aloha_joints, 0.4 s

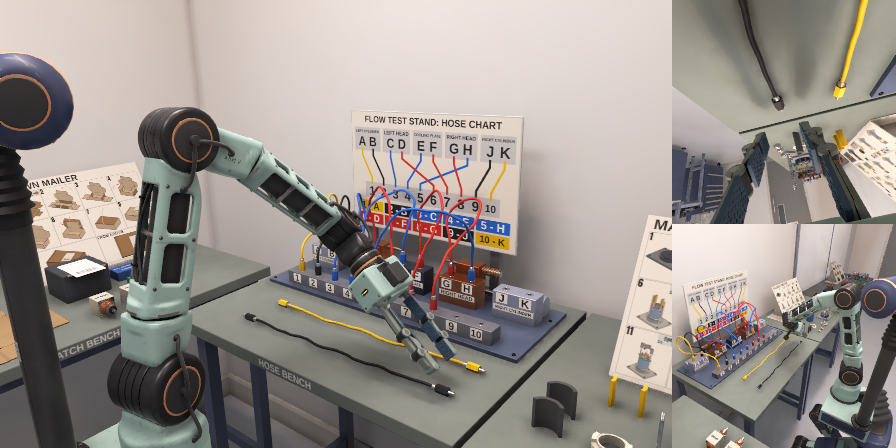R joints -10 9 -18 122 -56 57 -63, 408 -248 74, 1 -74 -67, 100 2 0, 47. Torso joints 138. Base. Camera -341 -709 572, 71 64 -29, 66 -75 -4
[-0.176, 0.160, -0.307, 2.125, -0.980, 1.000, -1.095, 0.34, 0.138, 0.000, 0.000, 0.000]

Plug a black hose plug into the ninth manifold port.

[-0.209, 0.180, -0.340, 2.141, -0.997, 0.978, -1.069, 0.34, 0.138, 0.000, 0.000, 0.000]
